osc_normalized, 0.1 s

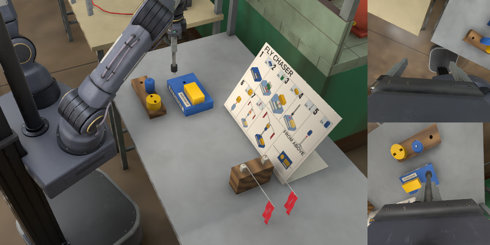R 535 -85 215, 0 0 -100, 62 79 0, 13. L 382 280 293, 0 0 -100, 0 -100 0, 110. Base. Camera -291 -984 1109, 48 49 -73, 72 -69 1

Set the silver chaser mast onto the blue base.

[0.045, -0.052, -0.039, 0.004, -0.002, 0.141, 1.00, 0.001, -0.003, 0.000, 0.000, 0.000, 0.000, -1.00, 0.000, 0.000, 0.000]
